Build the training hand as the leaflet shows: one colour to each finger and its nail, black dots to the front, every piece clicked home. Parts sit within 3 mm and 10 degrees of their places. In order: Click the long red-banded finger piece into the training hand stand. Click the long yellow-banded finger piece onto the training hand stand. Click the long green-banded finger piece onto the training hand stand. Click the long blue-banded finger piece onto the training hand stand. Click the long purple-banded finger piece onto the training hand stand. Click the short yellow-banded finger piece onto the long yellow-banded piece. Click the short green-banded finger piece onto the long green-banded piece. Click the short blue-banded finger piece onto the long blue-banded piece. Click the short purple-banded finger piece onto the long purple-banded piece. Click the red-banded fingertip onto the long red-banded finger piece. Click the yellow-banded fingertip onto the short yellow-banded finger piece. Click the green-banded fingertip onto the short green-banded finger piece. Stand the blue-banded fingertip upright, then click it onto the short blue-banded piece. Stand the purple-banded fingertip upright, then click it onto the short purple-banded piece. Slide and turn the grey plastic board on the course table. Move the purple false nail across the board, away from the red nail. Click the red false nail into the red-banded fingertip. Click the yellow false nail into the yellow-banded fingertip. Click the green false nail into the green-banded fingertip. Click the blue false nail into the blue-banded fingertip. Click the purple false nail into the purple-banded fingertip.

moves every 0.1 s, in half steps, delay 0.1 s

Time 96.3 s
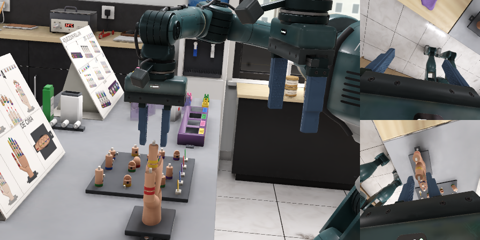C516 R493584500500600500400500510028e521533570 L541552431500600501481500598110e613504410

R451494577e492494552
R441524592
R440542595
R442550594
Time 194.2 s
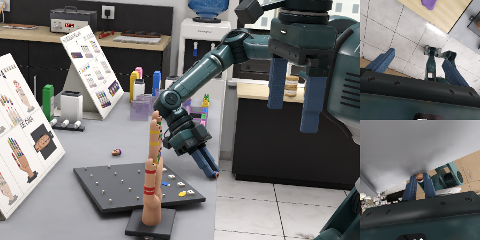C516 R530629579559571460557500582017e547556647 L541552432500600500481500598110e613504410

R500488500
R500476500
R500464500
R498460501
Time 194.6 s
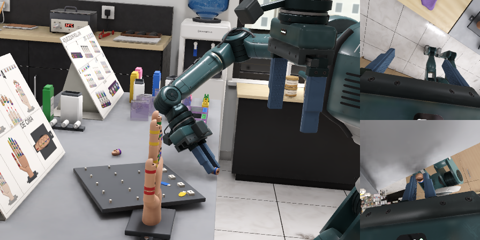C516 R530625579558571460557500582017e548555648 L541552432500600500481500598110e613504410

R500466500
R499476498
R500488500
hold
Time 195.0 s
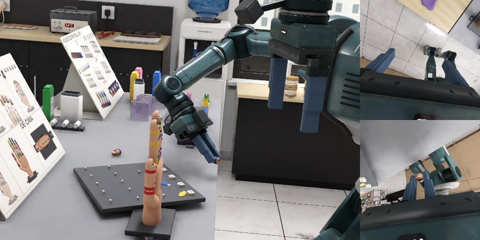C516 R530619579558571460556500583017e549553649 L541552432500600500481500598110e613504410

hold
R494496501505482509500
R488492502510466518500
R486494503511452524500
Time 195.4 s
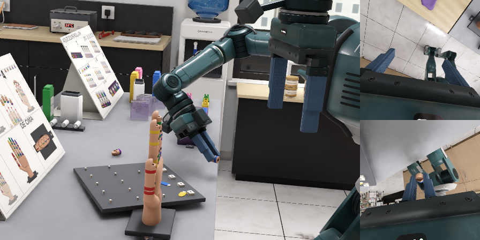C516 R529618579558574467549500587017e548553648 L541552432500600500481500598110e613504410

R485502506511446528500e467484473
R483506507508444532500e469480473
R484506504506442531500
R484506504501442531500
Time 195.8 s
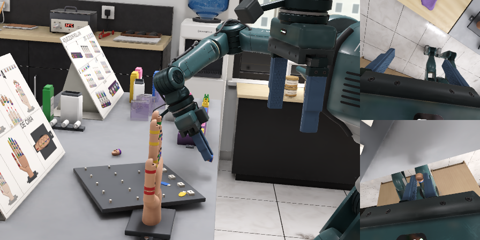C516 R526619580549587494512500599017e542549643 L541552432500600500481500598110e613504410

R483504502499444532500
R482504501495444532500
R483504498492444532500
R483504498487444530500
